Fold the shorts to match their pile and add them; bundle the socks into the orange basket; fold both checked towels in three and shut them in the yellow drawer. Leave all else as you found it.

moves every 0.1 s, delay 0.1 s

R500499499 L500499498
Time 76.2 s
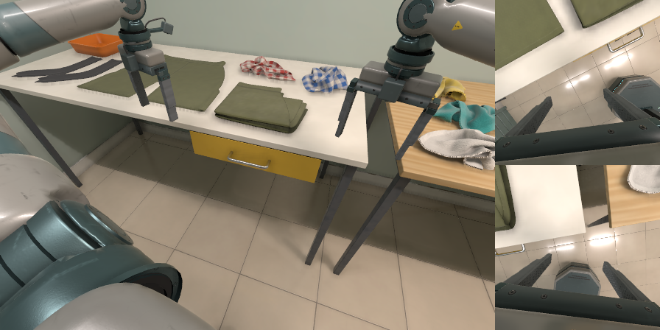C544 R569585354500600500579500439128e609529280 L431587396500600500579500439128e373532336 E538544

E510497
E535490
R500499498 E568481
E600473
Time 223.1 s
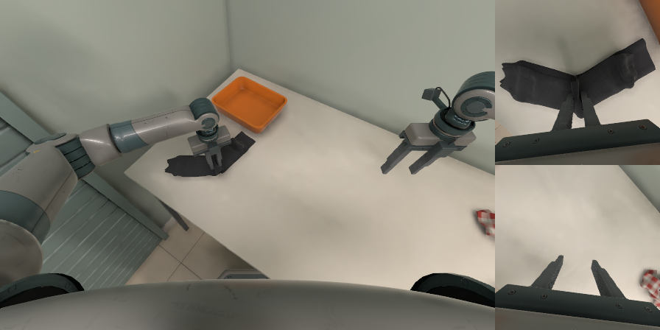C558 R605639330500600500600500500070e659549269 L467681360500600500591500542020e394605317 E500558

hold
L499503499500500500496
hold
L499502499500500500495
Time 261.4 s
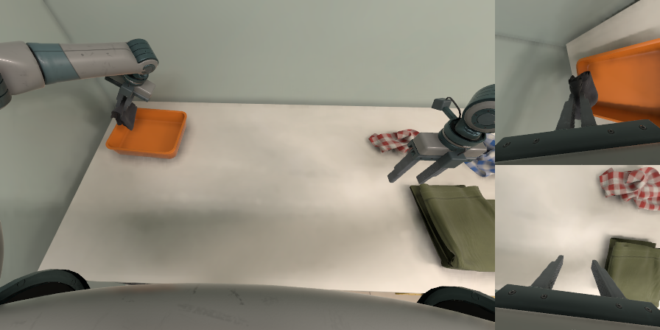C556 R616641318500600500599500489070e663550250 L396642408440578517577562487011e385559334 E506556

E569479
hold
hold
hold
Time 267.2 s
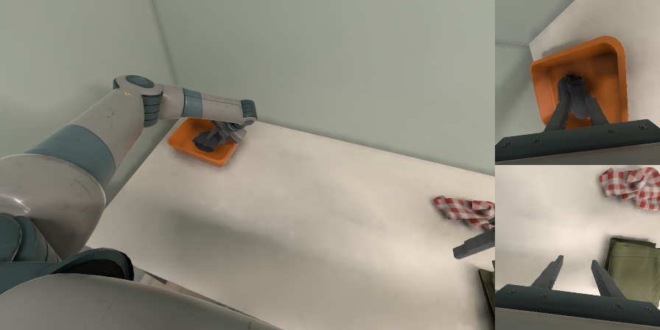C552 R633640286500600500594500465070e662550209 L459675417446579528573561468037e432580357 E520552

L506489497499500497500e500491502
L510481495498500495500
L513475493498500493503
L516469490497499491500
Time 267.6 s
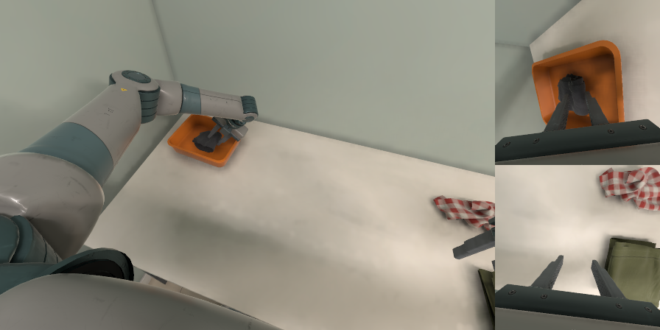C552 R633640286500600500594500465070e662551209 L462671416449582527575557467037e431578358 E520552

L517466487496499489507
L518462485495498488500
L517461483494497486508
L517461481494496485500e480479500
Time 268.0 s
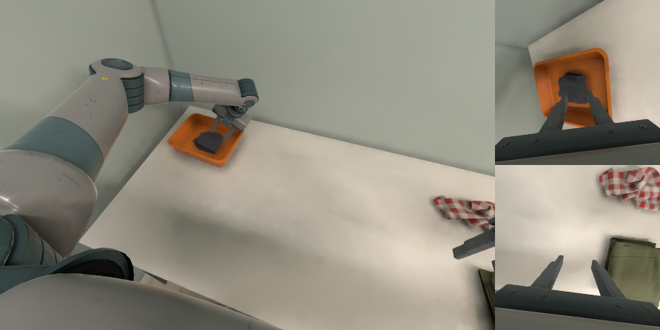C552 R633640286500600500594500465070e662550209 L469657411462590522583544466056e423570358 E520552

L516464478493496485506
L517470476493497486500
L517478473493497487500
L517484470494498488500
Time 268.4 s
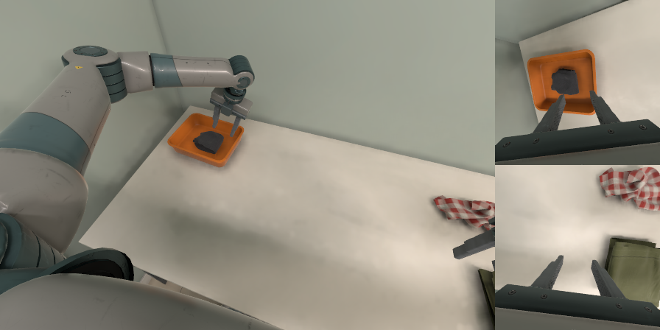C552 R633640286500600500594500465070e662550209 L475646404477596514591526467062e416564358 E520552

L517487466494499489505
L516489462493500490500
L517491459493500490500
L515493459494499490500
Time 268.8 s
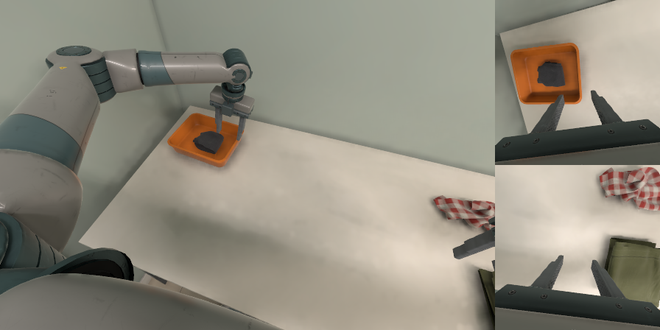C552 R633640286500600500594500465070e662550209 L482642391490599507593512467067e410564356 E520552

L514495460494499491503e489502496
L511497466495500493500
L508498473496500495500
L505499483
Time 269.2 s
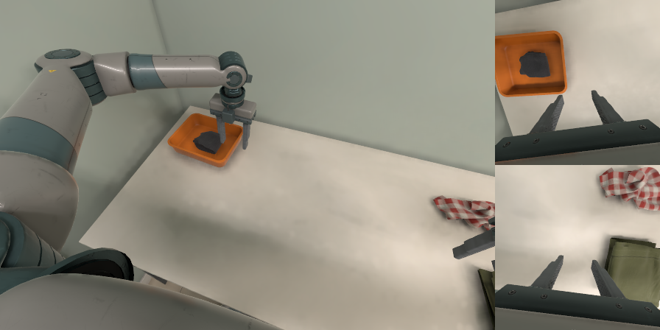C552 R633640286500600500594500465070e662551209 L486641380499600501594502467070e406565355 E520552

L501499492499500498500
hold
hold
L499499499
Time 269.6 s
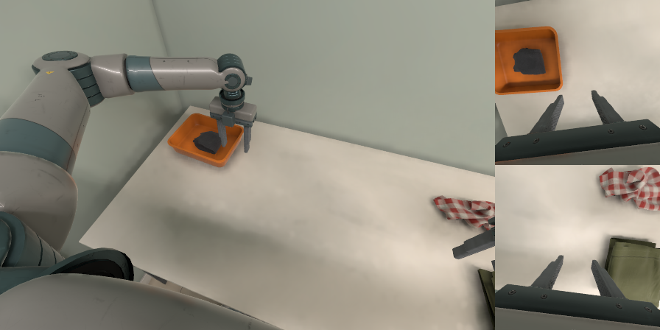C552 R633640286500600500594500465070e662551209 L487641378500600500594500467070e405565354 E520552

hold
B498498500
B495494500
B491489500
B488485500
